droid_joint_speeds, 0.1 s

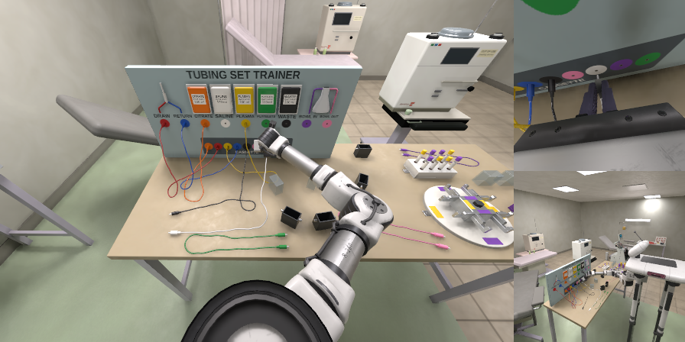R joints 51 78 -88 93 -132 62 48, 931 -44 84, 67 0 -74, 0 -100 1, 10. Torso joints 684. Base. Head 0 45. Camera 251 0 628, 71 0 -71, 0 -100 0

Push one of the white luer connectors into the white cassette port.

[-0.06, 0.01, 0.02, -0.11, 0.03, -0.03, -0.05, 1.00, 0.000, 0.000, 0.000, 0.00, 0.00, 0.00]
